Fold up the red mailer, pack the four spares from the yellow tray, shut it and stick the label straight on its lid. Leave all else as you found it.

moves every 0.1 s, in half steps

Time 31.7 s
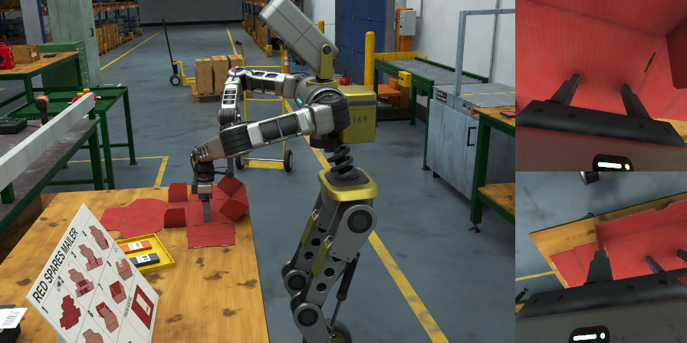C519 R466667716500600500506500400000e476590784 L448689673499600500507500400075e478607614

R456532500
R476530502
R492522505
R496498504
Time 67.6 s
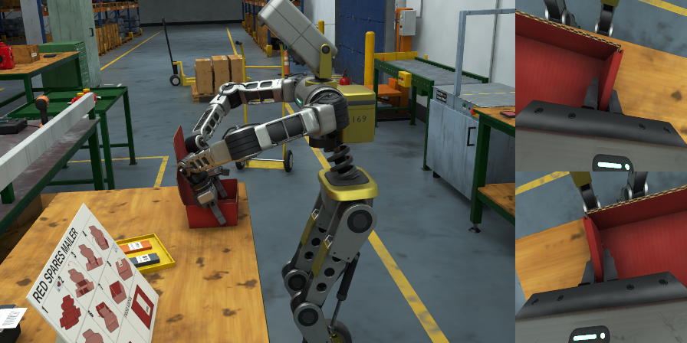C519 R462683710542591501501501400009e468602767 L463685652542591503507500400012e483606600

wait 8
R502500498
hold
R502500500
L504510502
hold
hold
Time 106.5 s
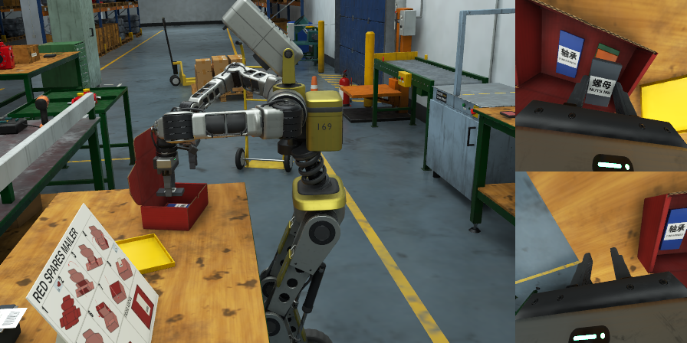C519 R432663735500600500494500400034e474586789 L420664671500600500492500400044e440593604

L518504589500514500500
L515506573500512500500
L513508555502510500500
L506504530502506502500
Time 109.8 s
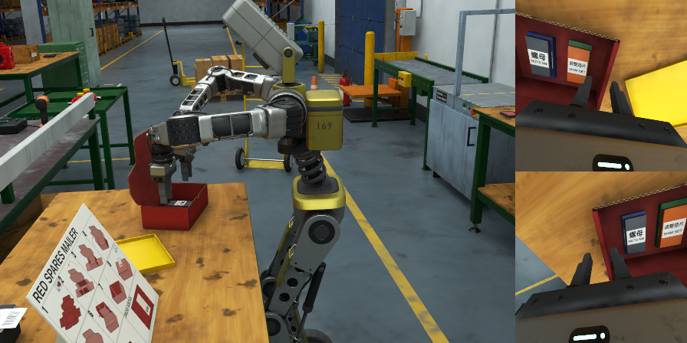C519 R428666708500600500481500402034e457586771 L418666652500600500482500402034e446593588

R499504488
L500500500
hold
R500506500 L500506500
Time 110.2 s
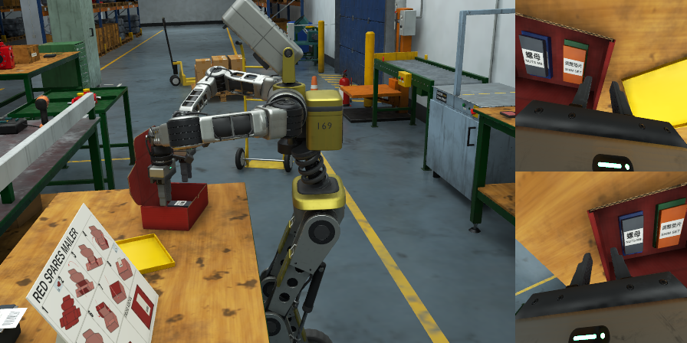C519 R428666707499600500481500402034e457586769 L418666651500600500482500402034e447593587

R500534502 L500532502
R500562504 L500562502e495524512
R500570502 L500572500
R500564500500500500482 L500564500500500500482
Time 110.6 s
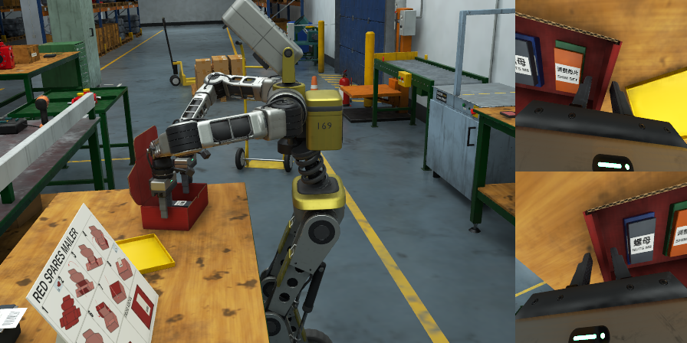C519 R429679708500600500481500402032e455592768 L418679651500600500482500402034e446598589

R500546500 L500544500
R500526500 L500526500
R500510500
hold
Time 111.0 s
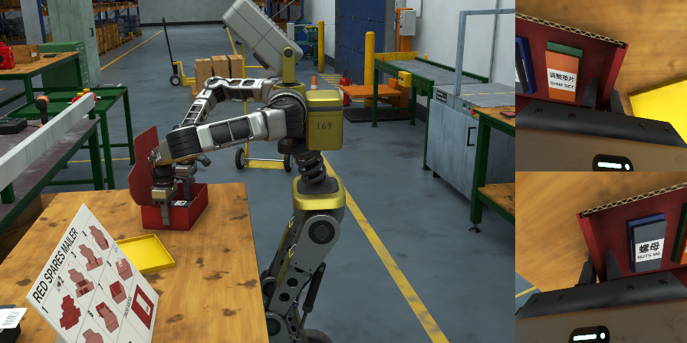C519 R428684708500600500481500402016e455596767 L418683651500600500482500402016e445602590

hold
R500500500500500500484 L500500500500500500484
hold
hold
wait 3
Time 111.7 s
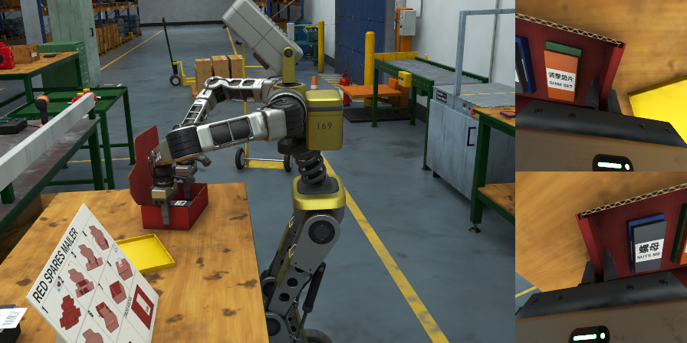C519 R429684708500600500481500402009e455596767 L418683651500600500482500402009e445602590

R500496500500498500500 L502496502500498500500
R498490502500494500500 L508490502500494500500
R498484504500490500500 L516484503500490500500
R502482506500488500500 L526484504500488500500
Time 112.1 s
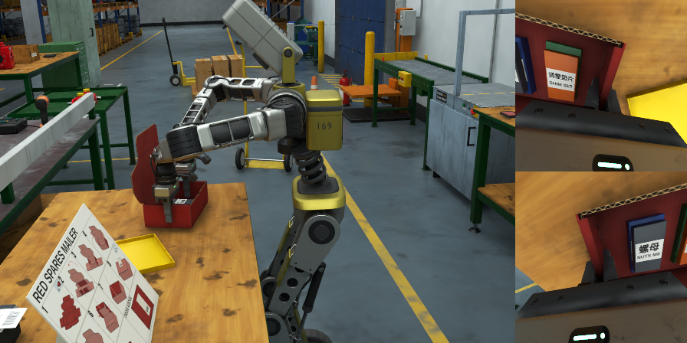C519 R428682709500600500486500401009e455595767 L421682652500600500487500401009e446601589

R506486508500488500500 L530486506500488500500
R508492507500488500500 L531490508500488500500
R506496506500492500500 L522496507
L510498503502496500500
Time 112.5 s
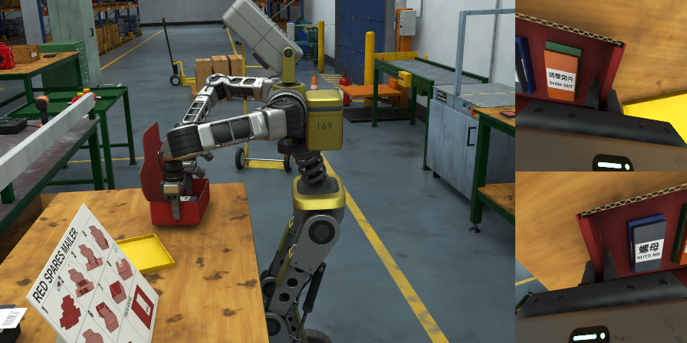C519 R430680710500600500494500400009e456594769 L426680653500600500494500400009e446600588

R500498500
hold
hold
R500506500 L500508502
R500514500 L500516502e497502508
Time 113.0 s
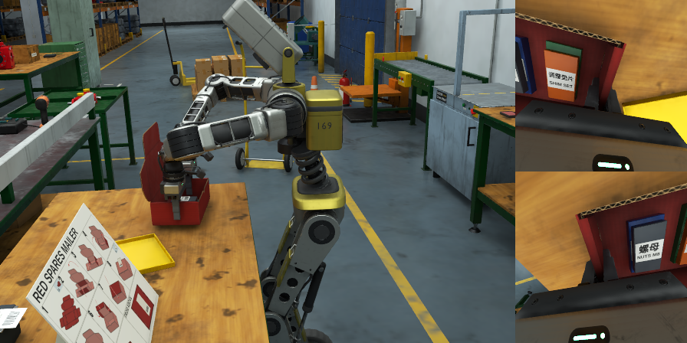C519 R430681710500600500494500400009e456594769 L426681653500600500494500400009e446601588

R500518500 L500516502
R500514500 L500512502
hold
L500502500500502500517
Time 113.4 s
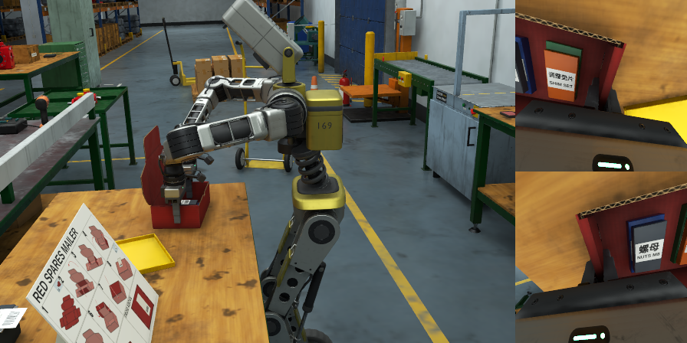C519 R430684711500600500494500400009e456596769 L426683653500600500494500400009e446601589

hold
L500502500500500500500
hold
hold
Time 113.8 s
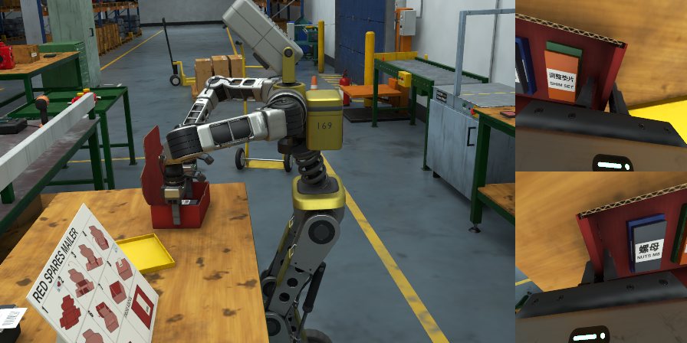C519 R430684711500600500494500400009e456596769 L426684653500600500494500400026e446601589

hold
L500470498
L500440498
L500422500
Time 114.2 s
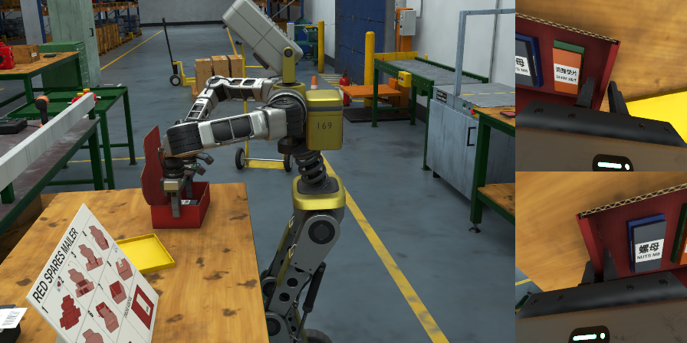C519 R430684711500600500494500400009e456596769 L426675653500600500494500400026e446598588

L498422498502496498530
L495428484509482487500
Re500500502 L490440469519466477500e529482450
L483450453524456470500e537492444
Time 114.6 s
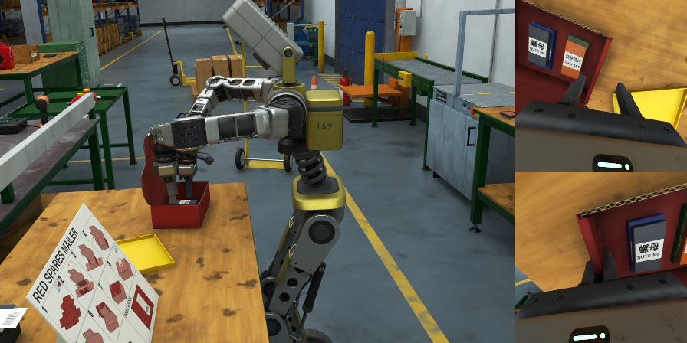C519 R430684711500600500494500400009e456596769 L425661648510599511512509401056e450593581

L475458445528452468500
L466464442528450468500
L458470442528450468500
L449474449528450468500
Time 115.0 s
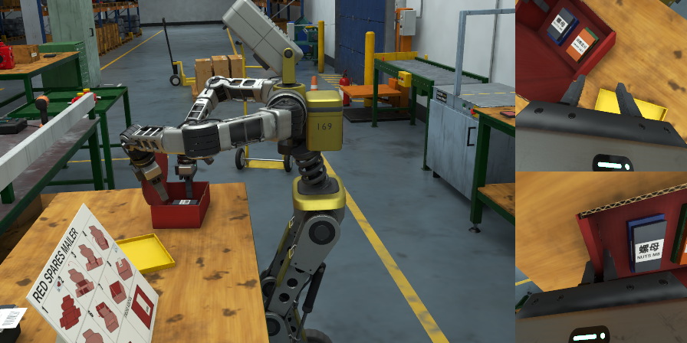C519 R430684711500600500494500400009e456596769 L417653636524589538551522417056e458595570

L441478454528450468500
L436482464526452468500
L432486476526452468500
L432492494526454470500
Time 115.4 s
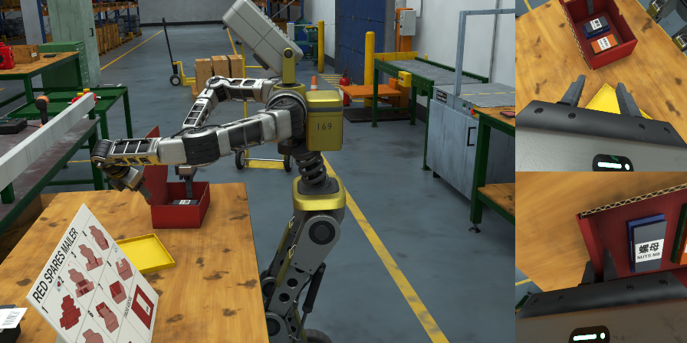C519 R430684711500600500494500400009e456596769 L403649629525573564582520446056e458599571

L434498508524456472500e474520534
L446500527522458475500
L458502541521460477500
L477504546519466479500e506538504
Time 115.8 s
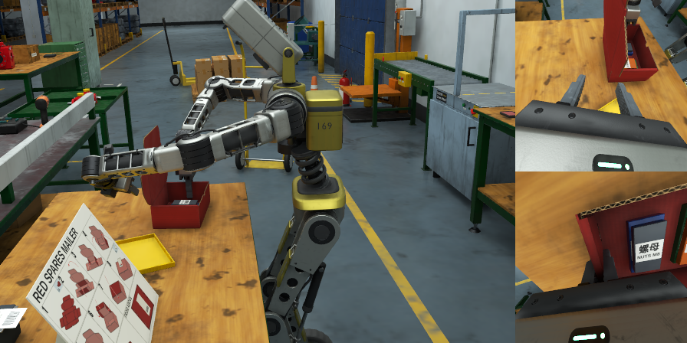C519 R430684711500600500494500400009e456596769 L392649636515556581597509476056e453604577

L491506545517470481500e516544493
L500504536513474485500
L508502528511480489500
L527502518
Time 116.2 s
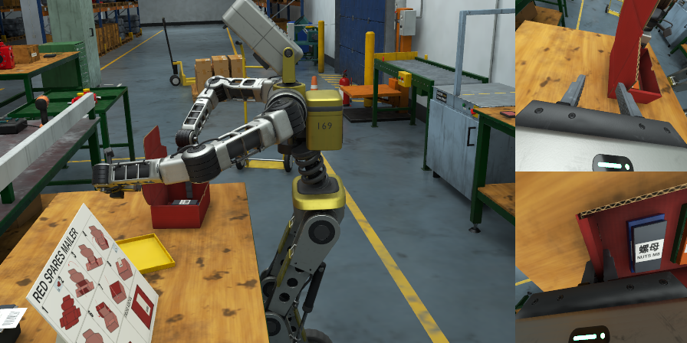C519 R430684711500600500494500400009e456596769 L393650643506547588600500493056e457611574

L545502511502496498500
L549500507
L547500507
L539500512
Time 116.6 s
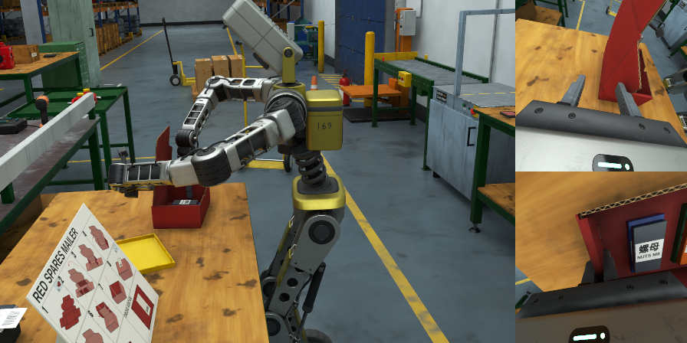C519 R430684711500600500494500400009e456596769 L403650645505547588600500494056e464611567

L533500518
L526498524
L518500529
L510500529
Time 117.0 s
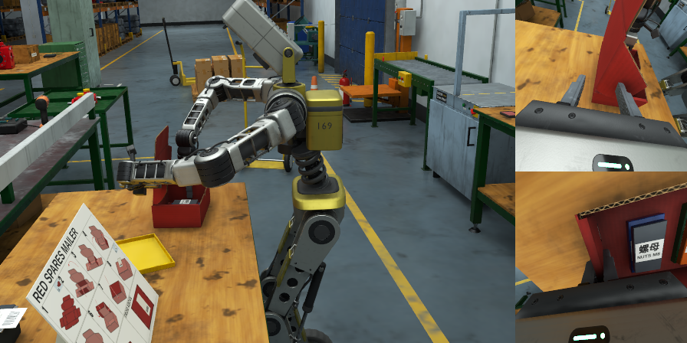C519 R430684711500600500494500400009e456596769 L407650649505547588600500494056e466611565

L506500532
L500500532
L498500532
L498500540
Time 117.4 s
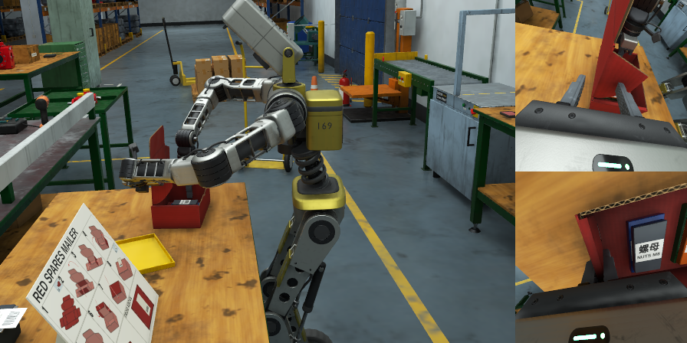C519 R430684711500600500493500400009e456596769 L408650656506547588600500494056e464611567

L501500548500500500484
L501500554e477496521
L499500550500500502468
L496500538
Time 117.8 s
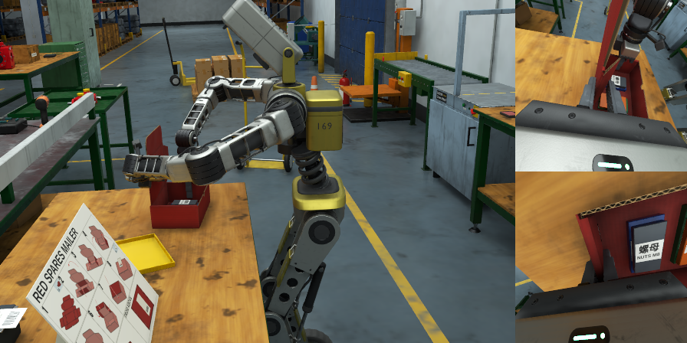C519 R430684711500600500493500400009e456596769 L408650666506547588600501493020e460611571

L498500528500500500479
L495500512
L498502504
hold
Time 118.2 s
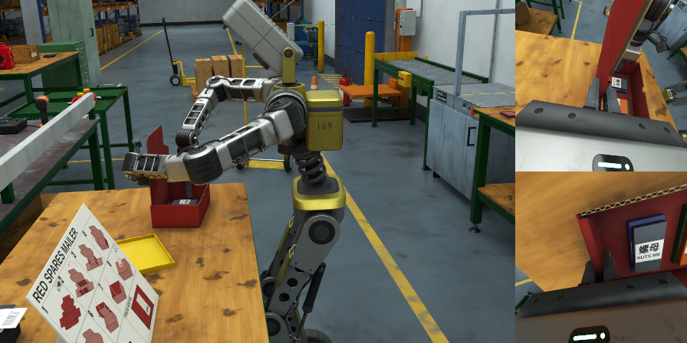C519 R430684711500600500493500400009e456596769 L407650668506547588600500492009e458611573

hold
R500472496498500500517 L500500504
R500442498e507460510 L500498504
R498418502e511450513
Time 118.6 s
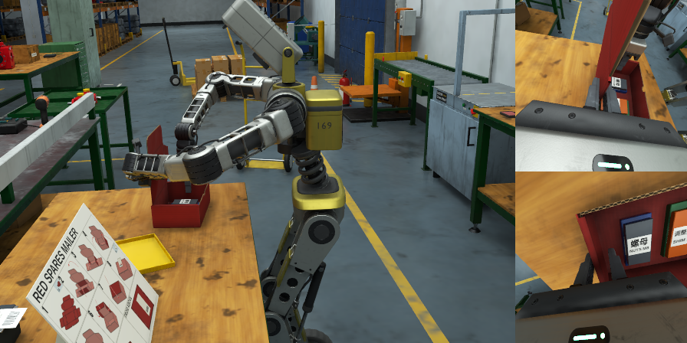C519 R430675711500600499493499400026e457592770 L408650668506547588600500493008e458611573

R501420510500502498530 L500498498
R499430522489518489500
R496440534479536479500
R491450549470546476500
